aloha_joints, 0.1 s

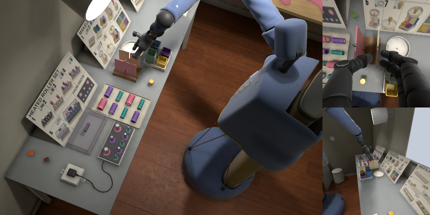R joints 116 11 -112 108 -60 -3 -104, 763 142 184, 38 15 -92, 35 -94 -1, 20, tips 0 -22 177, 15 21 178, -15 20 178. Torso joints 583. Base. Camera 79 1014 1680, 21 -41 -89, -78 -62 10
[2.030, 0.188, -1.952, 1.879, -1.055, -0.061, -1.809, 0.13, 0.000, -0.022, 0.177, 0.015, 0.021, 0.178, -0.015, 0.020, 0.178, 0.583, 0.000, 0.000, 0.000]

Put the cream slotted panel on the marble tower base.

[2.011, 0.179, -1.978, 1.872, -1.030, -0.087, -1.813, 0.13, 0.000, -0.022, 0.177, 0.015, 0.021, 0.178, -0.015, 0.021, 0.178, 0.583, 0.000, 0.000, 0.000]
